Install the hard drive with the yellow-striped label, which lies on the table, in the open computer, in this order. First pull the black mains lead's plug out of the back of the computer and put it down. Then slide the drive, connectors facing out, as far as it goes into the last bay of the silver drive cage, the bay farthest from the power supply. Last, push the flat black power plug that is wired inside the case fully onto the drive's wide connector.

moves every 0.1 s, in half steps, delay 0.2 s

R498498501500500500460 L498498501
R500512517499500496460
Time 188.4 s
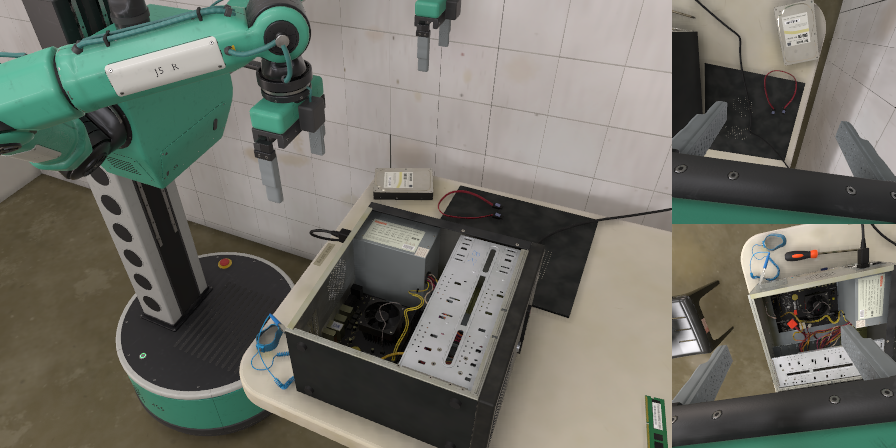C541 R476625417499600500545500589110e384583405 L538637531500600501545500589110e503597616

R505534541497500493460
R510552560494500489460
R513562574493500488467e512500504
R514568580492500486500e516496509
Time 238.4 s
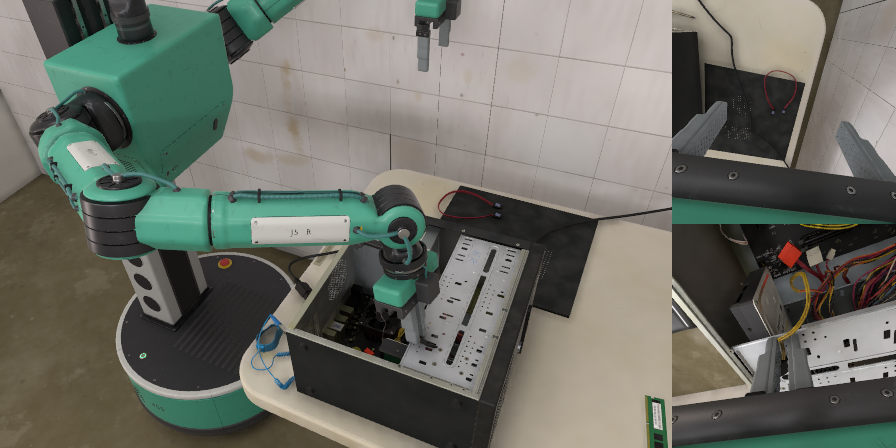C541 R517688393513597481558509581019e417623400 L538637531500600501545500589110e503597616

hold
hold
hold
hold
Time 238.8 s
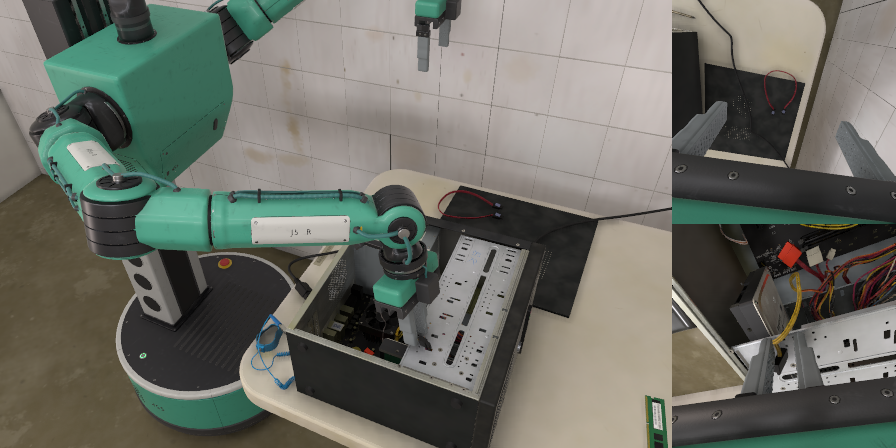C541 R517688393512597480558509581020e417623400 L538637531500600501545500589110e503597616

hold
hold
hold
hold
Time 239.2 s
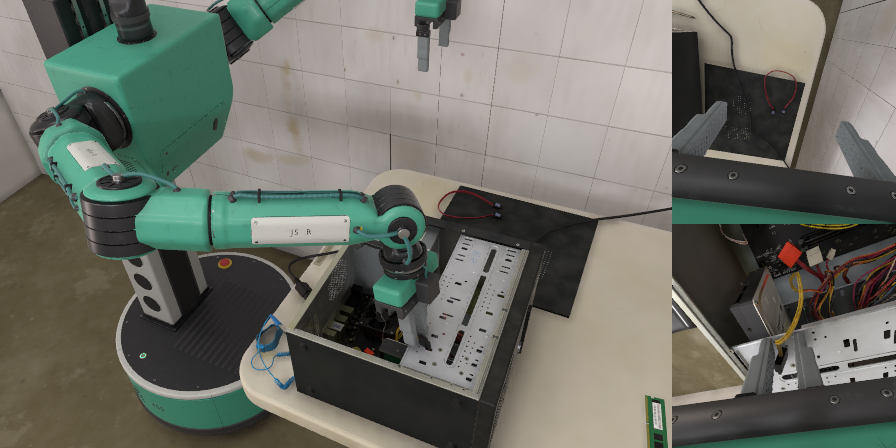C541 R517688393512597480558509581020e417623400 L538637531500600501545500589110e503597616

hold
hold
hold
R497498499505502492500
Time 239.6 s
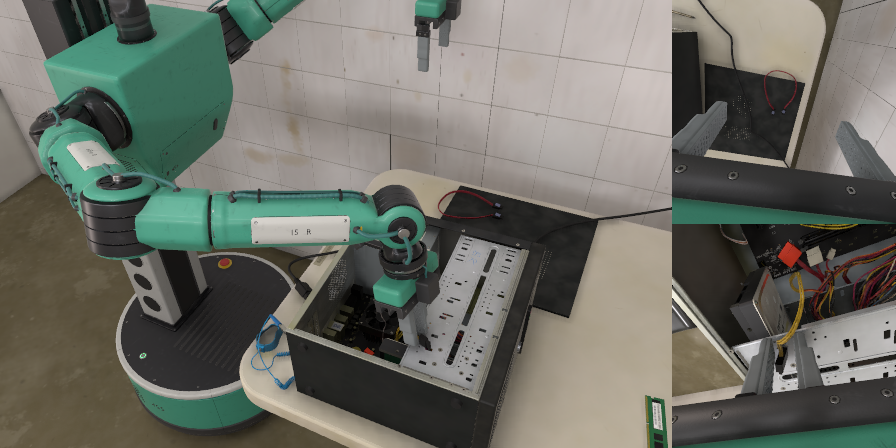C541 R517688393512597480558509581020e417623400 L538637531500600501545500589110e503597616

R497498497513506482500e478506483
R496498495516508479500
R496494495515508477500
R497498497514506480500
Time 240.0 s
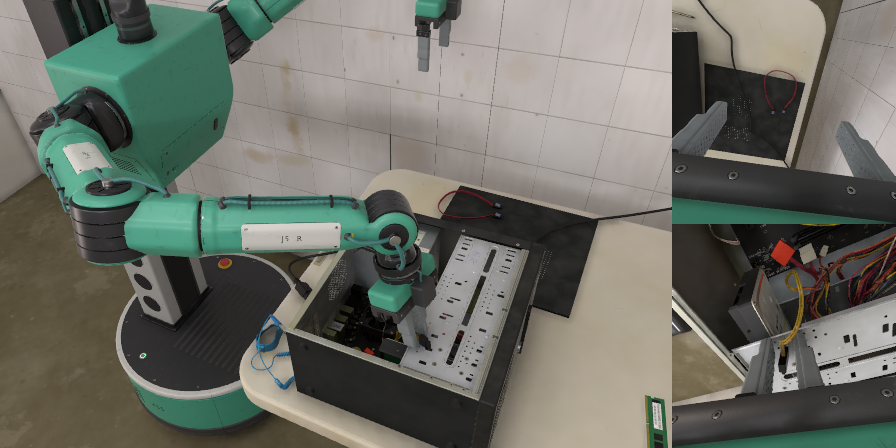C541 R517688392520597485561500579020e414624398 L538637531500600501545500589110e503597616

R499498496511504483500
R499498498506502489500
R498496501
R496496501500500500500
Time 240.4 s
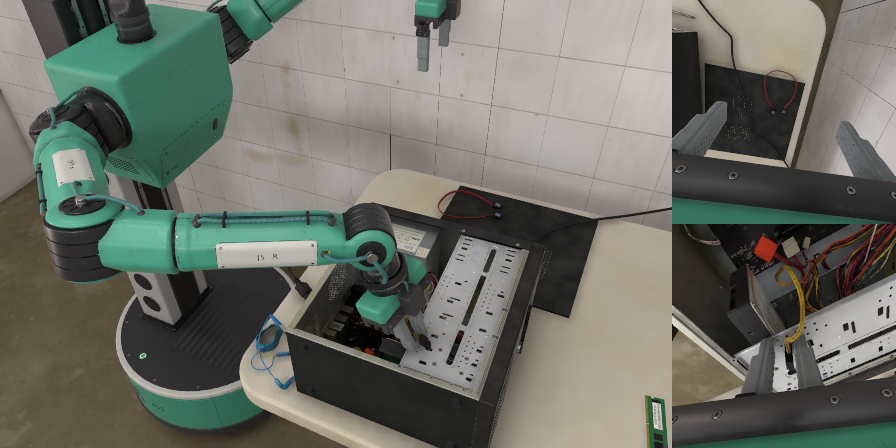C541 R517688392532595493563484576020e406626393 L538637531500600501545500589110e503597616

hold
R501498502
R504500500497504503500
R506500500493510505500
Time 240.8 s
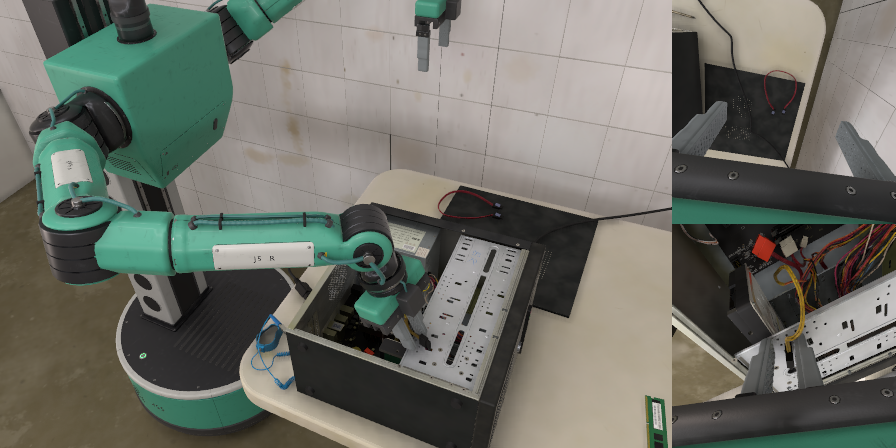C541 R517687392533594493563484576020e405627393 L538637531500600501545500589110e503597616

R506498500491510505500
R506496500493508505500
R501498497497506503500
R500498500
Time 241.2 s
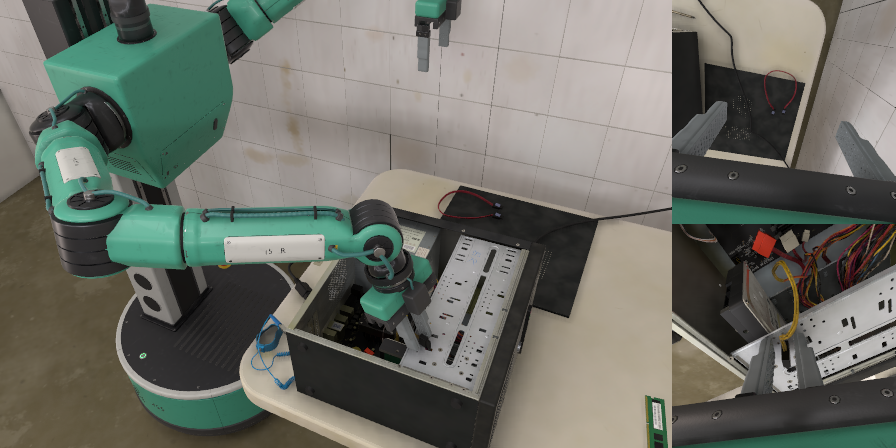C541 R518688391529595488567489573020e409626395 L538637531500600501545500589110e503597616

R498498501
hold
R498498501498500501480
hold
hold
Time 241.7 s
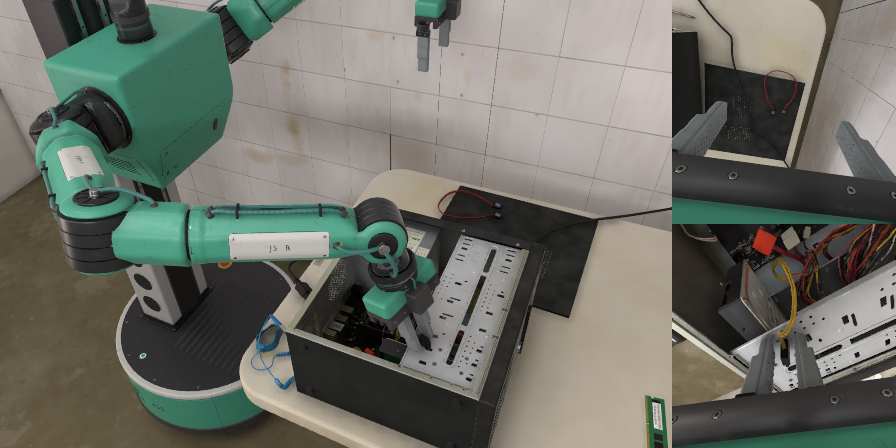C541 R519688391528595486569490572020e410625395 L538637531500600501545500589110e503597616

hold
hold
hold
R482490505500494500500
R464482507498488501500
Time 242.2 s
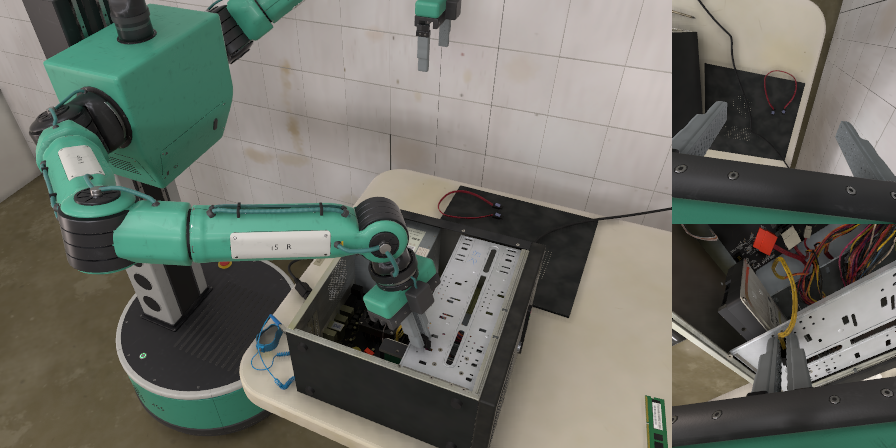C541 R519688391527595486569491572006e410625396 L538637531500600501545500589110e503597616

R442484505494480500500e448488477
R427494504490474502500e436490473
R423500506491470504500e434496474
R428504508493472503500e442504477
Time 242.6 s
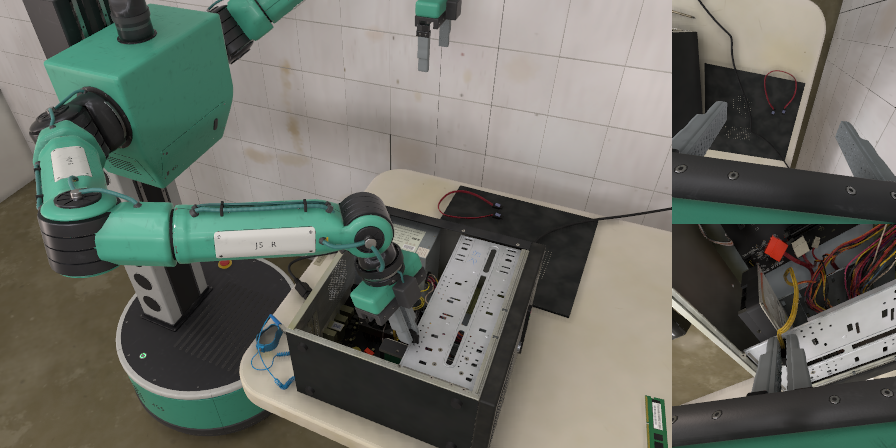C541 R512686392528595486563493577006e403623392 L538637531499600501545500589110e503597616

R442510511493478503500e451506482
R454518515494486502500e468508489
R475512512499492503500
hold
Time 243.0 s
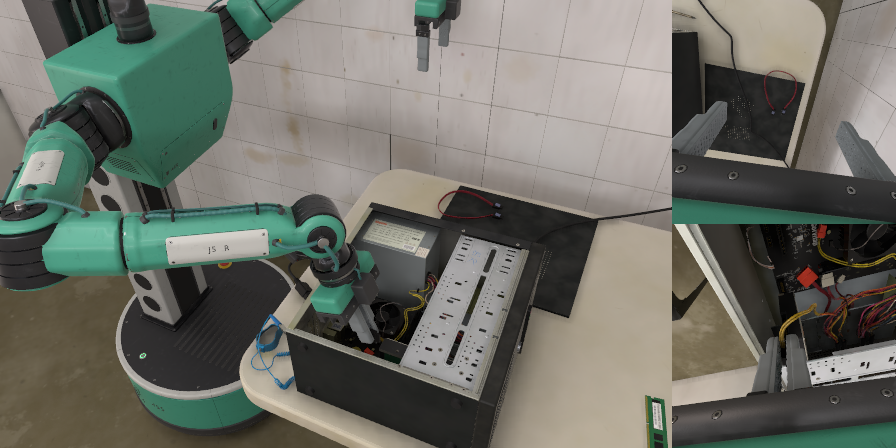C541 R498687393530594485547499588006e389623387 L538637531500600501545500589110e503597616

R498498501500500500500
hold
hold
R500520500
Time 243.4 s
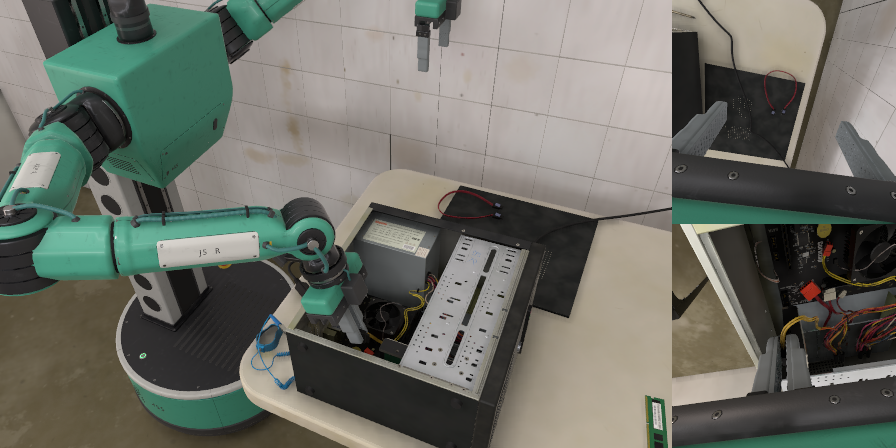C541 R495688395530594486543500590006e387624386 L538637531500600501545500589110e503597616

R504540499499500498500
R506542498
R507528497
R511514496499500498500
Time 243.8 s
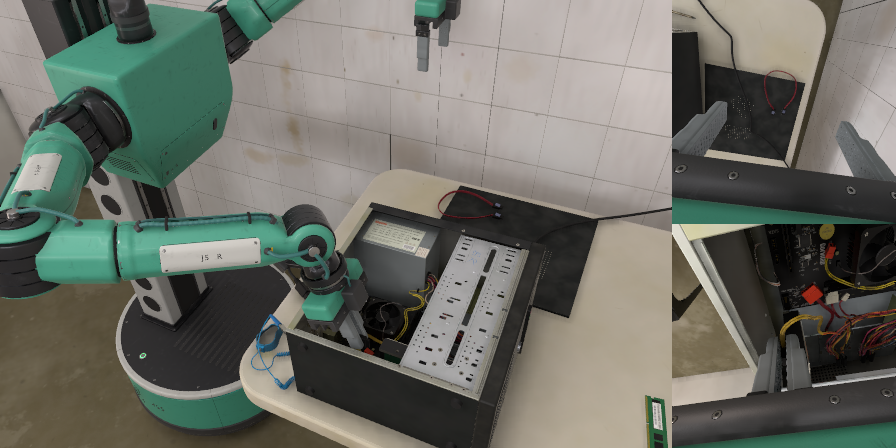C541 R495693394530594485544500590006e387626386 L538637531500600501545500589110e503597616

R513504495
R509498496
R502498499
hold
